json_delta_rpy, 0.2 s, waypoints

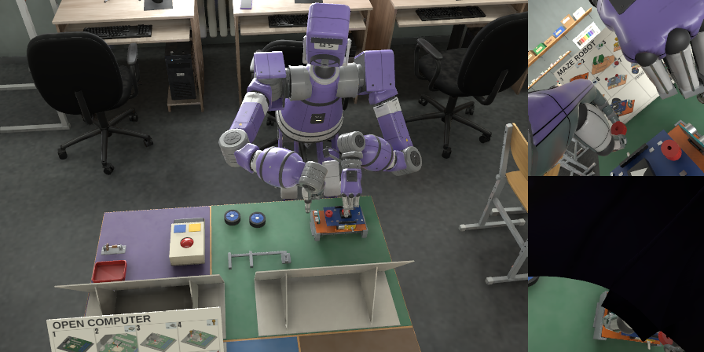R 461 -94 140, 13 -3 -99, -94 30 -13, 18, tips 15 24 125, 15 70 125, 7 44 74, -10 40 66. L 491 23 132, 29 0 -96, -95 15 -28, 8, tips 15 -31 124, 16 -64 125, 6 -45 63, -10 -43 56. Base. Camera 1549 -325 1363, -71 5 -70, 8 100 -1

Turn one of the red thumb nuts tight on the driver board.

{"right": {"position": {"x": -5.8, "y": 40.2, "z": -2.6}, "rotation": {"roll": 0.3, "pitch": 4.3, "yaw": 13.2}, "thumb": {"thumb_x": 0.1, "thumb_y": 0.0, "thumb_z": 0.0}, "index": {"index_x": -0.1, "index_y": 0.1, "index_z": 0.0}, "middle": {"middle_x": 0.0, "middle_y": 0.0, "middle_z": 0.1}, "ring": {"ring_x": 0.0, "ring_y": 0.0, "ring_z": 0.1}}, "left": {"position": {"x": -26.2, "y": 41.1, "z": -6.5}, "rotation": {"roll": -0.2, "pitch": 10.6, "yaw": 5.5}, "grip": 0.00, "thumb": {"thumb_x": 1.8, "thumb_y": -14.4, "thumb_z": -4.1}, "index": {"index_x": 2.0, "index_y": 13.9, "index_z": -4.2}, "middle": {"middle_x": 0.0, "middle_y": 0.5, "middle_z": 0.7}, "ring": {"ring_x": 0.0, "ring_y": 0.0, "ring_z": -0.1}}}
